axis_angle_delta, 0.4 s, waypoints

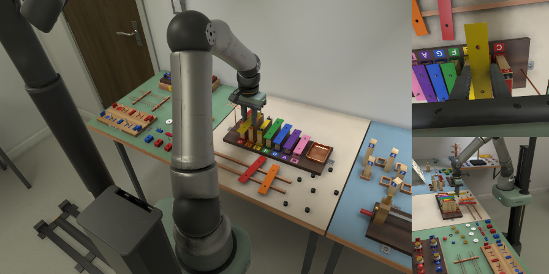R 510 110 150, -1 0 -100, 4 100 0, 27. Base. Camera -235 -284 810, 59 48 -65, 55 -83 -12

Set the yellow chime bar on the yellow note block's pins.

position: 6.8 -3.0 -2.0; rotation: 0.02 -0.42 0.91 1.4; gripper: 2.4
base: 0.0 0.0 0.0
